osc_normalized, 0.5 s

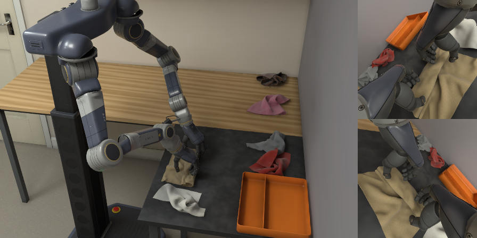R 390 -26 36, -13 -2 -99, 87 47 -12, 40, tips 15 19 124, 21 74 125, 4 75 125, -13 75 122, -28 77 109. L 388 85 38, -13 0 -99, -93 33 13, 40, tips 15 -20 124, 21 -74 125, 4 -74 125, -12 -75 122, -28 -77 109. Base. Camera 761 -1295 1129, -25 81 -54, 96 29 -1

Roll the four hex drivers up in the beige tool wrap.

[0.000, 0.000, 0.000, 0.000, 0.000, 0.000, 0.14, 0.000, 0.000, 0.000, 0.000, 0.000, 0.000, 0.000, 0.000, 0.000, 0.000, 0.000, 0.000, 0.000, 0.000, 0.000, -0.002, 0.001, -0.016, 0.000, 0.000, 0.000, 0.16, 0.000, 0.000, 0.000, 0.000, 0.000, 0.000, 0.000, 0.000, 0.000, 0.000, 0.000, 0.000, 0.000, 0.000, 0.000, 0.000, 0.000, 0.000]
